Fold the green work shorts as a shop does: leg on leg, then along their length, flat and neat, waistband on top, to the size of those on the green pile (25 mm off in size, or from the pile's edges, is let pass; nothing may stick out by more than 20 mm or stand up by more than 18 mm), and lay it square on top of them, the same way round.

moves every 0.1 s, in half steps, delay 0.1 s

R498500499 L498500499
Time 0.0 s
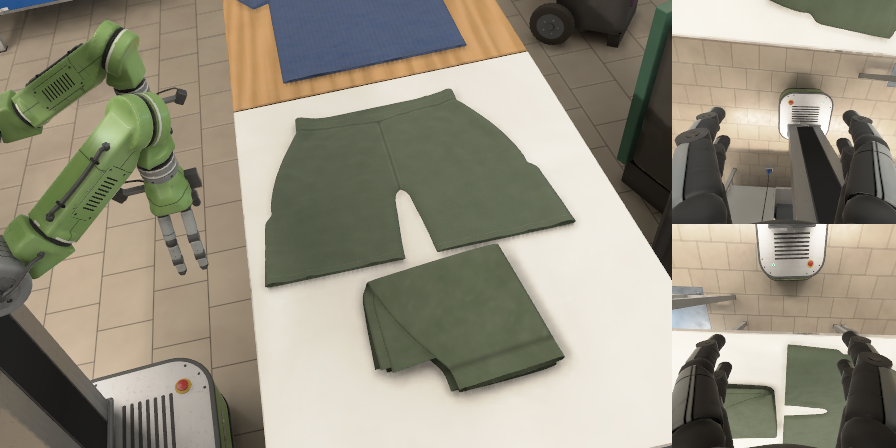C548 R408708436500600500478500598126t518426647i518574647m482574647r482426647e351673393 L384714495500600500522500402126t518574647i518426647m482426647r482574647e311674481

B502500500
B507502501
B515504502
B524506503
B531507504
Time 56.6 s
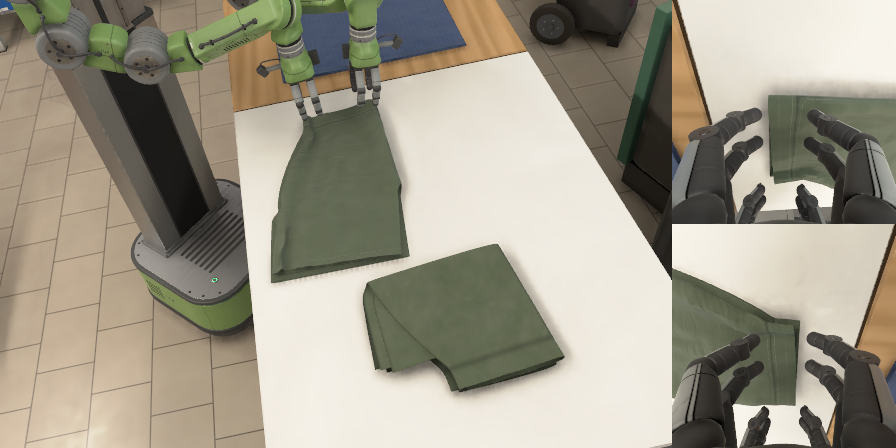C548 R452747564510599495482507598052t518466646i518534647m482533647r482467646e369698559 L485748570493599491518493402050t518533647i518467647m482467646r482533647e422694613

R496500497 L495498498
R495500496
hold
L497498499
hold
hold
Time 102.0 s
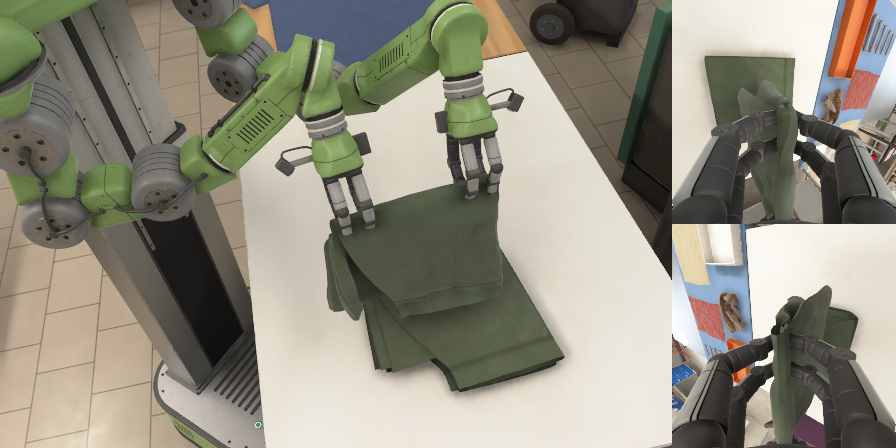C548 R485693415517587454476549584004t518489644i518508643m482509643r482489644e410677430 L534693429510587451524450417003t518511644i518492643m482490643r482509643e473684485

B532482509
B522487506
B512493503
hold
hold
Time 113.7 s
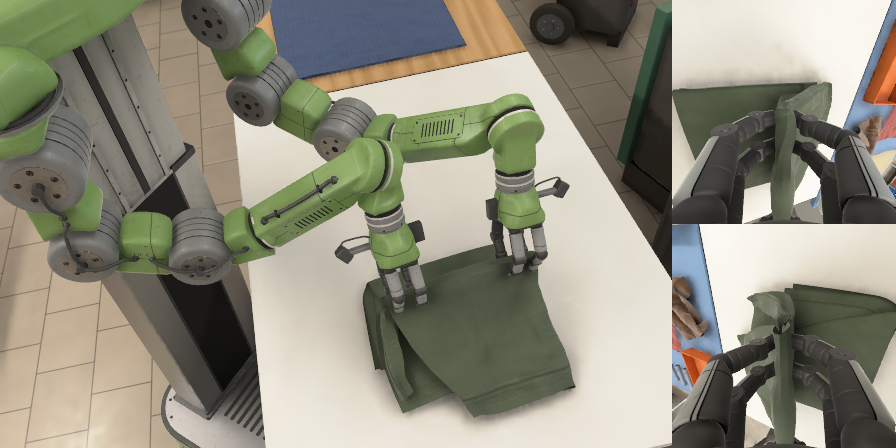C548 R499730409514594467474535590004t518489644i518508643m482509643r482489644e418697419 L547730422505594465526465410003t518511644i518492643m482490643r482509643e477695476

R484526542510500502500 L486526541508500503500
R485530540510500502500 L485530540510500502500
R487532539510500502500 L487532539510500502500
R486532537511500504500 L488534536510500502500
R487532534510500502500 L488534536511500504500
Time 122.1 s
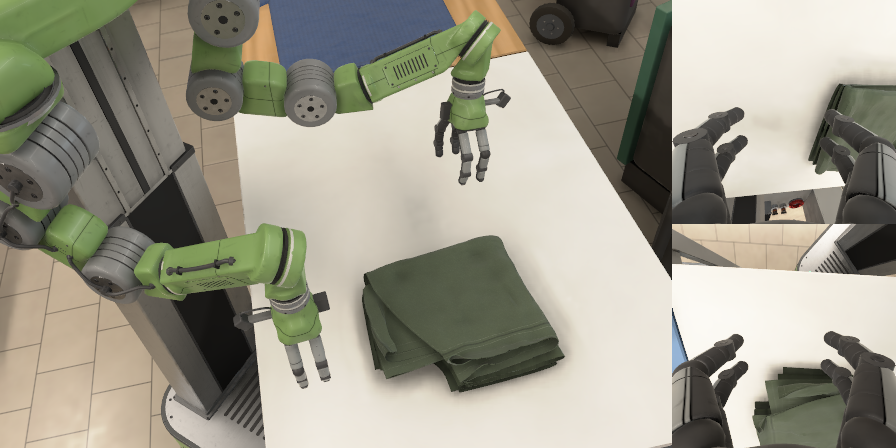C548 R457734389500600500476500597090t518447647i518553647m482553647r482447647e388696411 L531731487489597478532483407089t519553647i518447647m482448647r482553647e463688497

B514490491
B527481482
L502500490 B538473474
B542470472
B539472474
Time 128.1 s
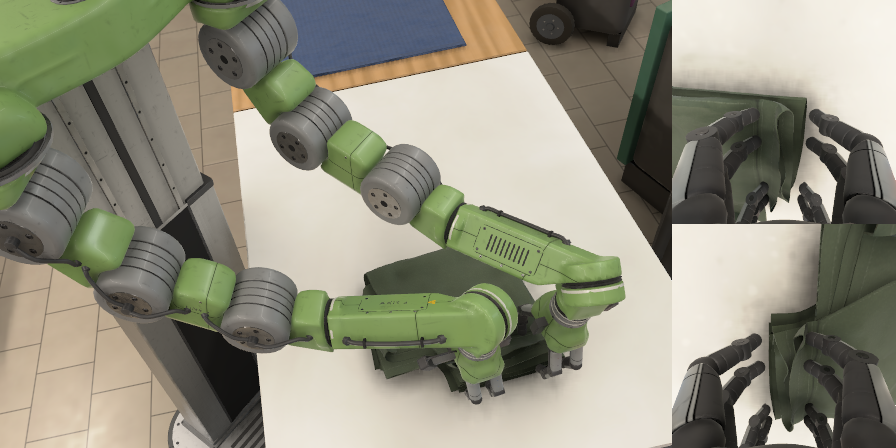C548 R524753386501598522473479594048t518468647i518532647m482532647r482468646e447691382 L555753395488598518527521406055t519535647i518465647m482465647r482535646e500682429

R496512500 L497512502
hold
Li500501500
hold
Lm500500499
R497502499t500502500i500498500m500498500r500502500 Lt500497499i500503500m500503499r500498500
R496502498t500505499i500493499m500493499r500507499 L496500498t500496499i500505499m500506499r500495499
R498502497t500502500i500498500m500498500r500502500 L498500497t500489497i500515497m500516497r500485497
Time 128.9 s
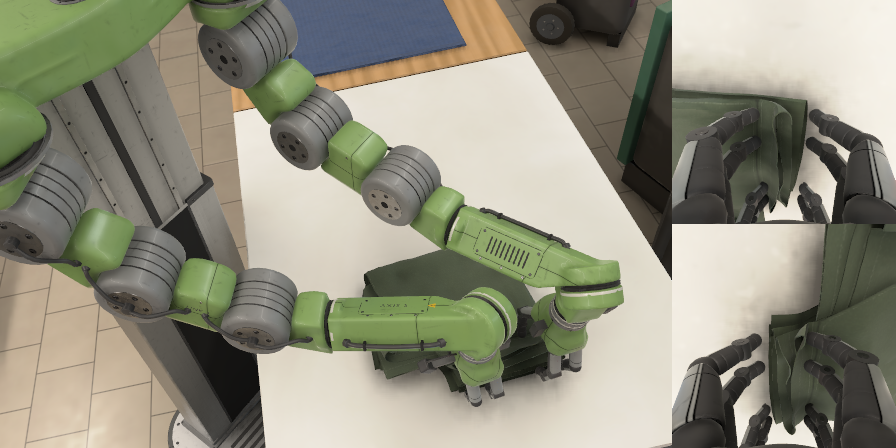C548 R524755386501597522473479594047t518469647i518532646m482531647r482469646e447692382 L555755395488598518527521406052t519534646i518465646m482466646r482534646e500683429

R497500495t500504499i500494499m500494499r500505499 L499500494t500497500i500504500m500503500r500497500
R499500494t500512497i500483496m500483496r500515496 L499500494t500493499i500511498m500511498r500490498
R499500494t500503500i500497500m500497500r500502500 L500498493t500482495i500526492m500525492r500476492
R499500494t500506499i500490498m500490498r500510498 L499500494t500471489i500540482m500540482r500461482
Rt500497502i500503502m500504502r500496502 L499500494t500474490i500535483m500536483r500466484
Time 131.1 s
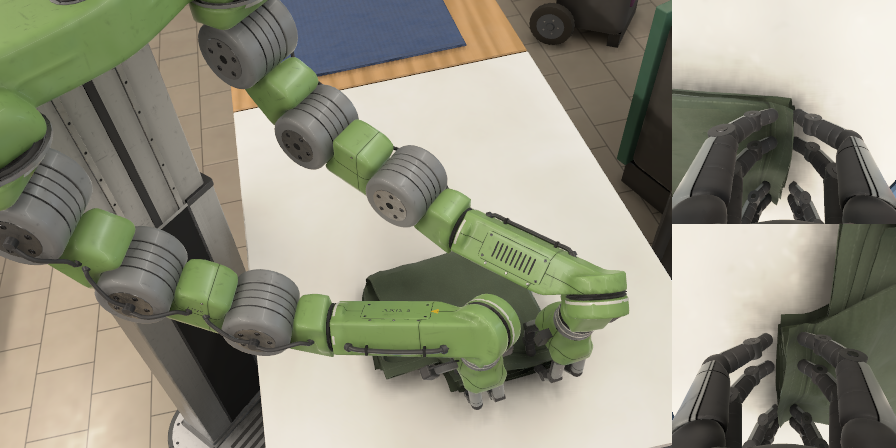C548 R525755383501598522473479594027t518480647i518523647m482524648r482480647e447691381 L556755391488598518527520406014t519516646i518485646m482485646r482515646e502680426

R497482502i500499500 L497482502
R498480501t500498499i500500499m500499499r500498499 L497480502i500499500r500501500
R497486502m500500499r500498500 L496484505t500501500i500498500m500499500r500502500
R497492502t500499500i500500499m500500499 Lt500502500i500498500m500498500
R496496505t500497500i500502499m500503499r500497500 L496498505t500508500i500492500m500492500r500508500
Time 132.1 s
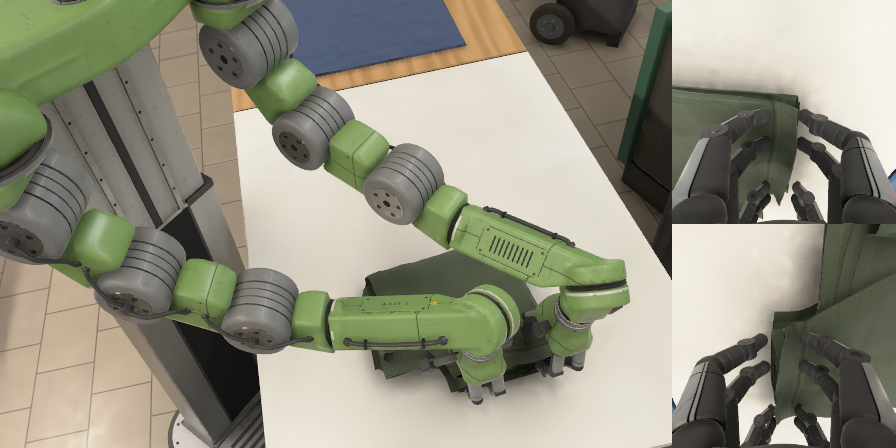C548 R525751384501598522473479594035t518474646i518525646m482526646r482474647e447691382 L555751393488598518527520406031t519524646i518477646m482477646r482523646e501681428

R496498505t500495500i500505500m500505500r500495500 L496498505t500507500i500493500m500493500r500507500
R496498505r500497500 L494498506i500494500m500494500r500506500
R495504503 L495502503i500495500m500495500
R496510500 L497510502
R496514500 L496514500
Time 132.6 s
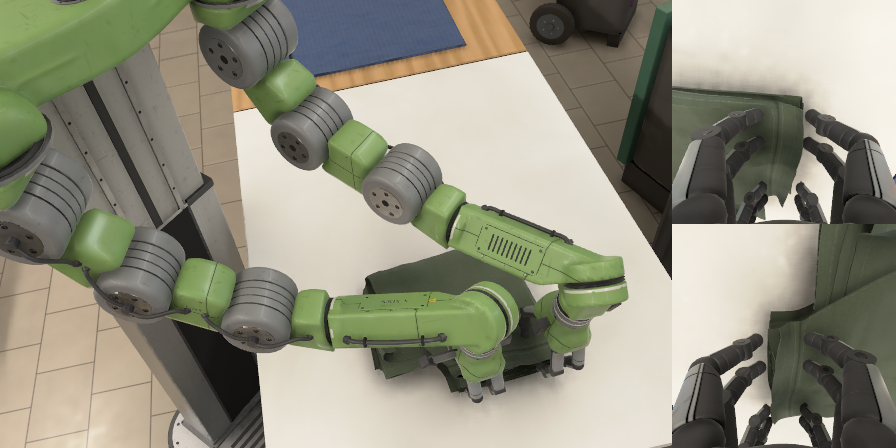C548 R524752385501598522473479594046t518469647i518531646m482531646r482470647e447691382 L555752394488598518527520406047t519531646i518468646m482468647r482532646e501681428

R497514499 L497514502
R497514499 L496512500
R497512499 L496512500
R497508499 L497508499
hold
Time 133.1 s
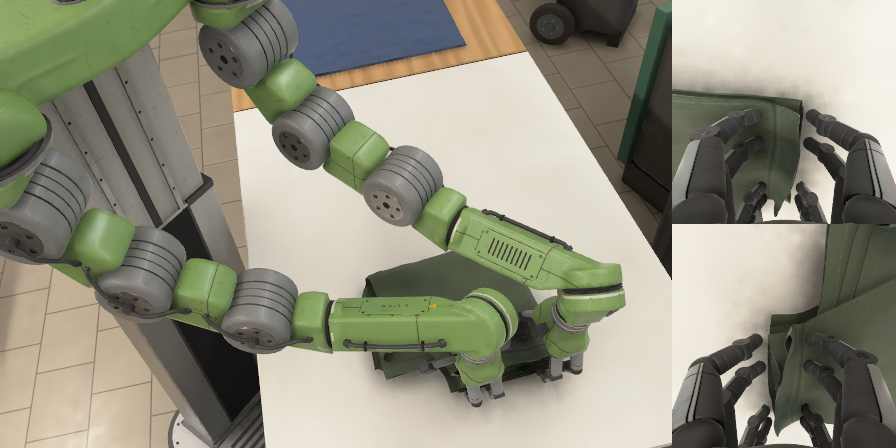C548 R524755385501598522473479594047t518469647i518531646m482531646r482469647e447692382 L555755394488598518527520406048t519532646i518468646m482468647r482532646e501682428

hold
Lm500501500
Rt500502500i500498500m500498500r500501500 Lt500499500i500502500m500502500r500498500
Rt500504499i500495499m500495499r500506499 Lt500496499i500506499m500506499r500495499
R498500497t500501500i500499500m500499500r500502500 L499500498t500499500i500501500m500502500r500499500
Rt500503499i500495499m500495499r500505499 L498500497t500497500i500505500m500505500r500496500
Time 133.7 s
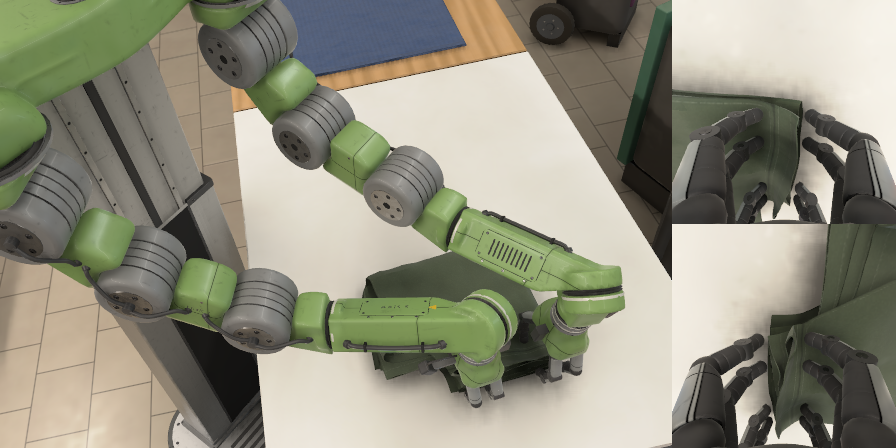C548 R524755385501598522473479594043t518472646i518530646m482529646r482473646e447692382 L555756394488598518527521406043t519529646i518470646m482469646r482529646e501682428

R498502497t500510498i500486497m500486497r500513497 Lt500489498i500516496m500517496r500485497
R498502497t500502500i500496500m500497500r500501500 L498500497t500497500i500504500m500504500r500497500
R499502494t500507499i500489498m500489498r500511498 L499500494t500494499i500509498m500510498r500492498
Rt500516495i500476492m500476492r500524491 L499500494t500489497i500517495m500517495r500484495
R498502497t500520493i500472489m500472489r500528488 L499500494t500486496i500521493m500521493r500481494
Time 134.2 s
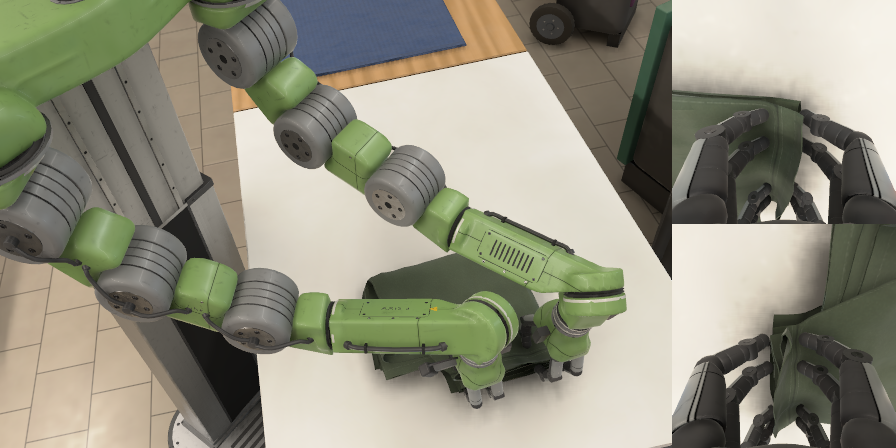C548 R525756384501598522473479594020t518482644i518518644m482516644r482486643e447691381 L555756393488598518527521406025t519520645i518479645m482479645r482518644e502681427

R498502497t500512496i500482494m500483494r500516494 Lt500494499i500511498m500510498r500492499
Rt500501502i500497501m500495500r500504501 Lt500504503i500496503m500495503r500507504
Rt500494504i500507504m500505503r500495504 Lt500506503i500492504m500492504r500511505
Rt500493504i500509504m500507503r500492504 Lt500504502i500494503r500508503
Rt500495502i500507503m500505502r500495502
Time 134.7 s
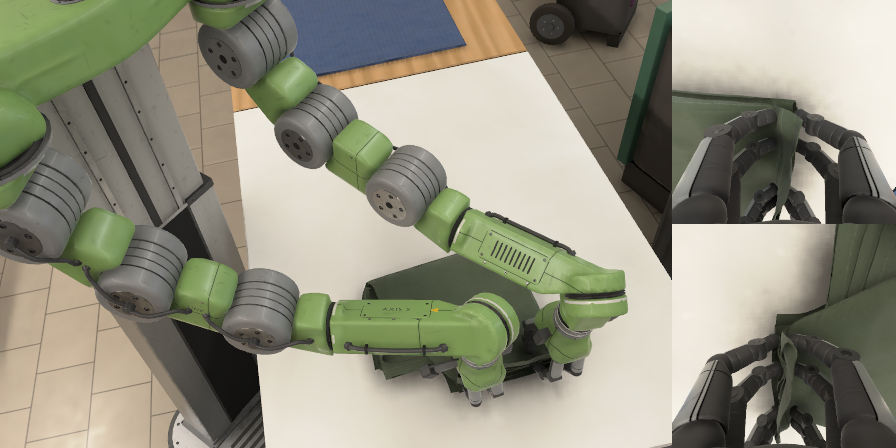C548 R525756384501598522473479594013t518485645i518514644m482514644r482488645e447691381 L556756392488598518527521406021t519519646i518481646m482483645r482517645e502681427

Rm500503502r500497501 Li500499501r500502501
Rr500499501
hold
Rt500494501i500508502m500508501r500491501
Rt500492500i500512502m500512501r500490500
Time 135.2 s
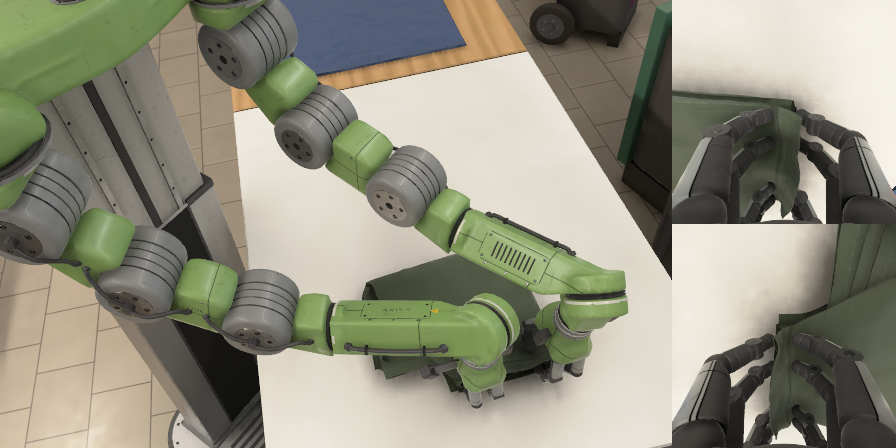C548 R525756384501598522473479594019t518482646i518517645m482517646r482484646e447691381 L556756392488598518527521406023t519519646i518480646m482481646r482519646e502681427

Ri500513502m500513501r500491500
Ri500511502m500510501
Ri500508501m500507500
Ri500505501
Rm500502500
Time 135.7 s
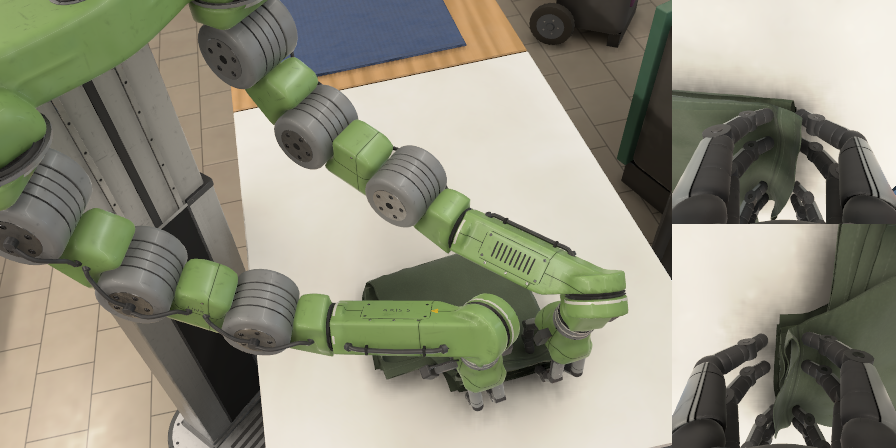C548 R525756384501598522473479594038t518475646i518529647m482530646r482475646e447691381 L556756392488598518527521406023t519519646i518480646m482481646r482519646e502681427

Ri500501500
Rm500499500
Ri500500501m500498501
Ri500499501m500498501
Rm500497501
Ri500499500
Rm500497500
Rt500503500i500496500m500495499r500504500
R497502499t500504499i500493498m500492497r500507498 L496502500m500499501r500501500
R498500497t500499500i500499500m500498499r500500501 L496502498t500498500i500502500m500501501r500499500
R497500495t500503500i500496500m500496500r500503500 L498500497t500494498i500509497m500507498r500491497
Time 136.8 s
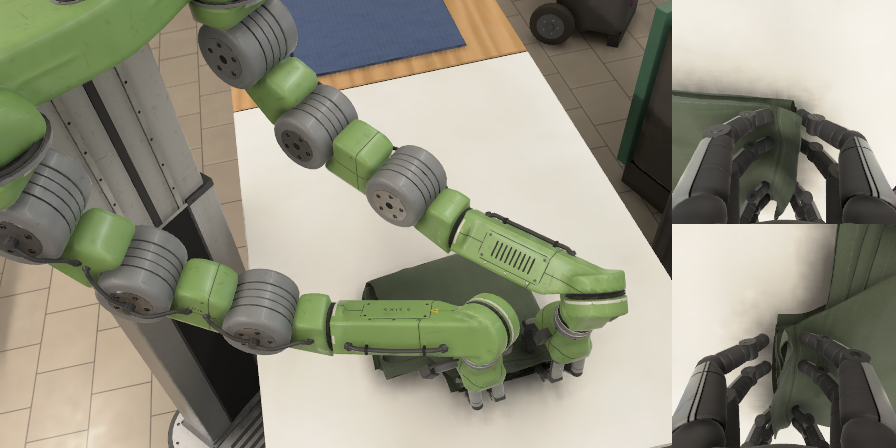C548 R525756384501598522473479594029t518478646i518523646m482522646r482479646e448691381 L556756392488598518527521406023t519519646i518480646m482481646r482519646e502681426

R499500494t500507501i500493501m500493501r500503501 L498500497t500485494i500523491m500521492r500477491
R499500494t500509501i500490500m500495501r500505500 L498500497t500476488i500535481m500534482r500465481
R499500494t500504500i500495500m500495500r500505500 L497500495t500476487i500537478m500535479r500467479
R497500495t500505500i500494500m500495500r500505500 L497500495t500480489r500470481
R499500494t500505500i500494500m500494500r500505500 L500498496t500481490i500534479
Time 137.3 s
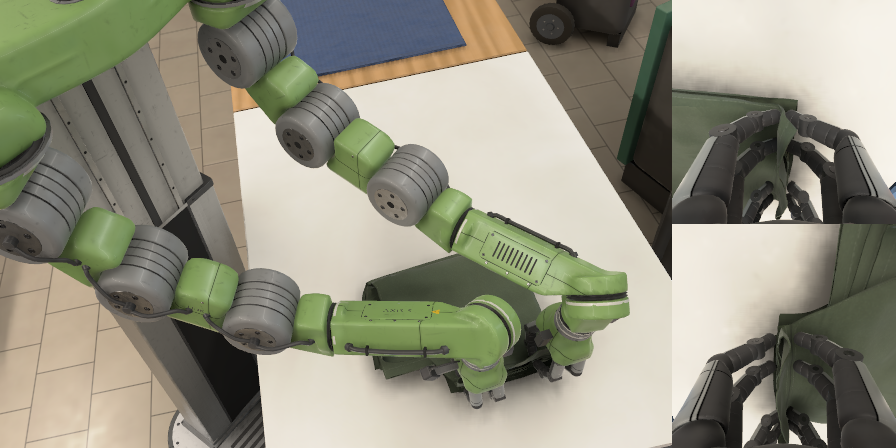C548 R525755383501598522473479594018t518484647i518518647m482518647r482483647e448690381 L556755391488598518527521406002t519507642i518489644m482490643r482507642e503679425

R499498494r500505500 L500498496r500469481
R499496494t500505500i500493499m500494500r500505500 L499496494i500535478m500532480
Rt500505500i500492499m500494500r500505500 Lt500481489
R498496497t500506500m500493500r500505500 L498496497m500533480r500469480
R498498497t500506500i500493499m500493499r500506500
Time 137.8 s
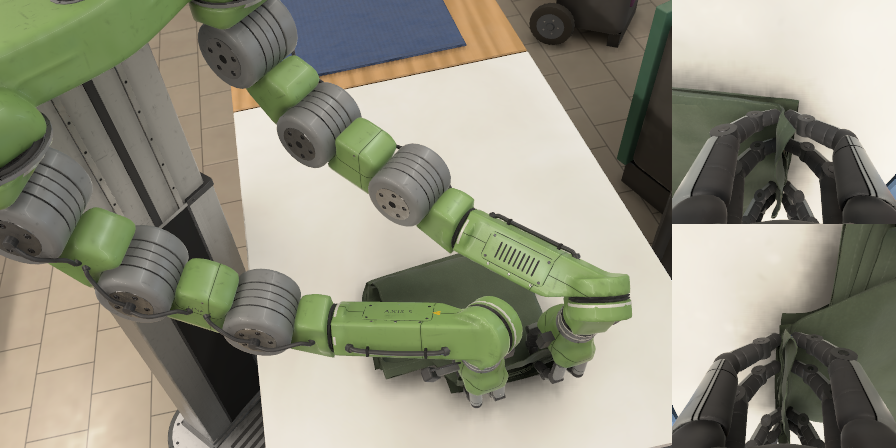C548 R525755382501598522474479594007t518491647i518514648m482512648r482489647e448690380 L556755390488598518527521406001t518507642i518489644m482490643r482507642e503678425

Rt501507499i500497498m500492498r500506499
Rt501507499m500491498r500507499 Lm500533479
Rt500503499i500496498m500495498r500508499
Ri500496499r500508499
Rt500512494i500483493m500481491r500516492
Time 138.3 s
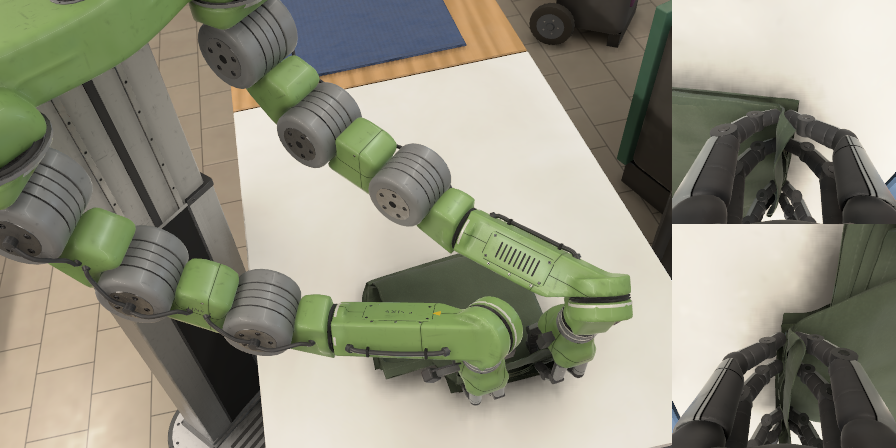C548 R525754382501598522473479594005t518495648i518516648m482512649r482492649e448690380 L556755390488598518527521406001t518507642i518489644m482490643r482507643e503678425

Rt500523487i500467483m500465480r500530480
Rt500531479i500456470m500453466r500541467
Ri500456470
hold
R496494500497500499500 L496494500
R497484502494500497500 L495482503495502499500
R496476505491500496500 L496474505491502496500
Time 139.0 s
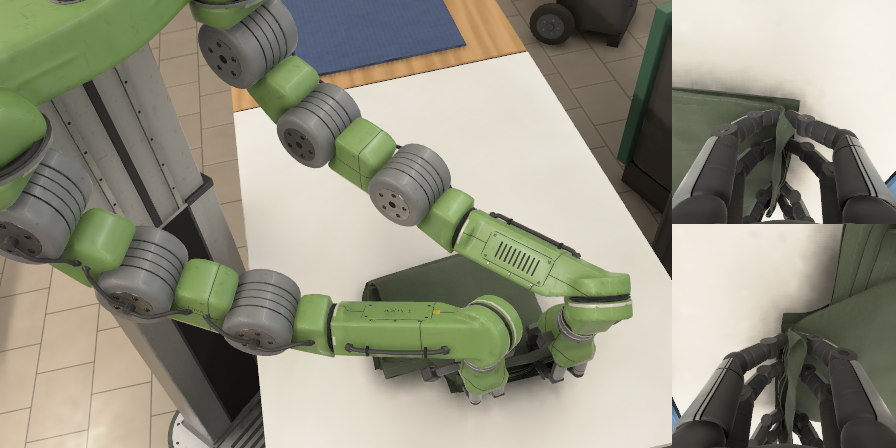C548 R525753382502598520473481594002t518497647i518515647m482511648r482494647e447691381 L556753390488598517527519406001t518507642i518489644m482490643r482507643e503679426

R495470507491500496500 L495470507489500497500t500480489
R495470507490500499500 L495470507490500499500
R497470506490500499500 L495470507492500498500i500535477
R497472506491500496500 L497470506491500496500
R494472506491500496500 L496470505491500496500m500534479r500468479
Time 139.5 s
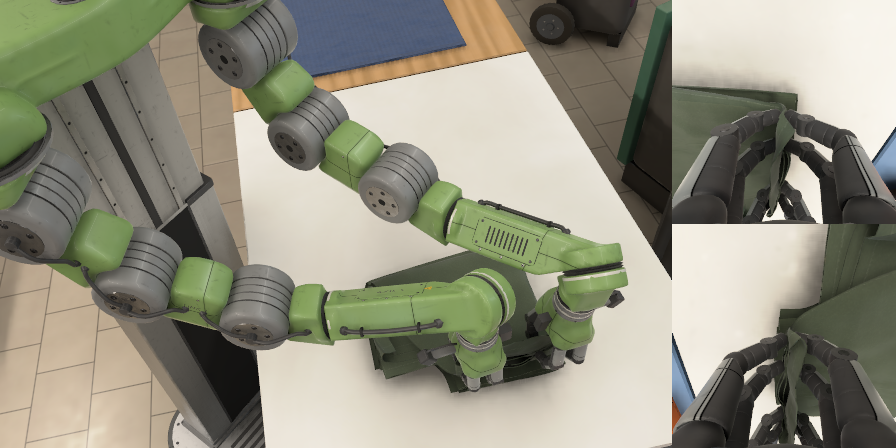C548 R525746383504599512473490596002t518497647i518515647m482511648r482494647e445691384 L556746391491599508527510404001t518507643i518490644m482490643r482507643e498683431

R496478505492500498500 L496476505492500498500
R497486502 L495486503
L497496502t500479488
hold
Li500536477
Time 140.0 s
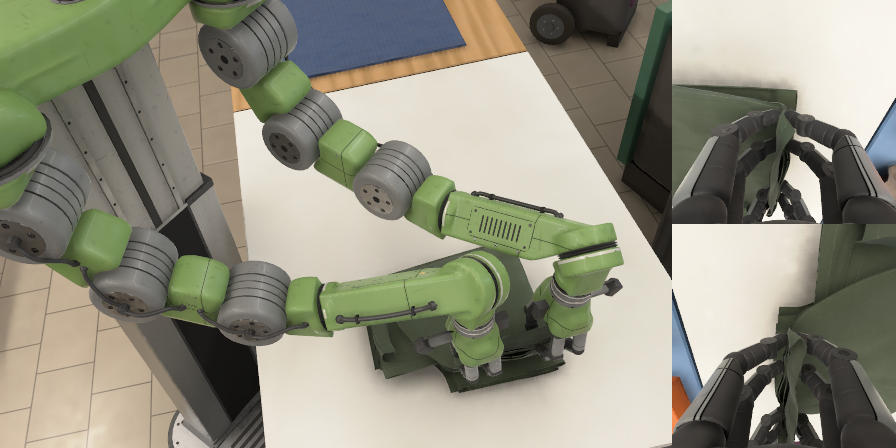C548 R525743384505600508473493596002t518497647i518515647m482511648r482494647e445691385 L556743392492600504527506404001t518507643i518490644m482491644r482507643e497684433

hold
hold
R493478508495500499500 L493478508495500499500i500536476
R492460518489500497500 L490460519489500497500m500534478
R491448524485500495500 L489448525486500496500
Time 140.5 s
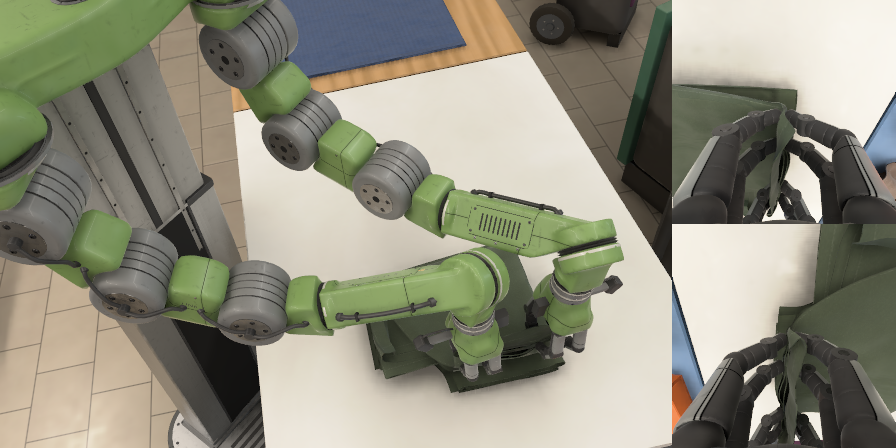C548 R524740385506600505473497596002t518497647i518515647m482511648r482494647e444691387 L555740393493600501527503404001t518507643i518490645m482491644r482507643e495684436

R490450522485500495500 L489450525486500496500
R490450522486500496500i500456471 L490450522486500496500t500478487
R491450521486500496500 L491452521486500496500
R491452521486500496500 L493452520487500498500
R491450521488500495500 L492450518487500498500r500467478
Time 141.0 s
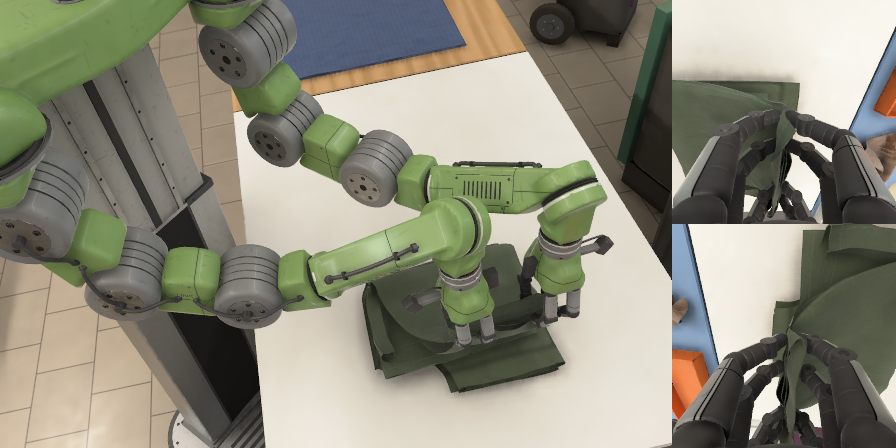C548 R523727390510599493473510596002t518497647i518515647m482510648r482494647e442689392 L554727399496599488527490404001t518507643i518490645m482491644r482507643e491685443

R490450519488500495500 L490450519487500498500
R490450519488498495500 L490450519489500497500
R490450519488500495500 L491450521490500499500
R490450519490500494500 L492450518488500500500
R492450518490500494500 L492450518487500498500
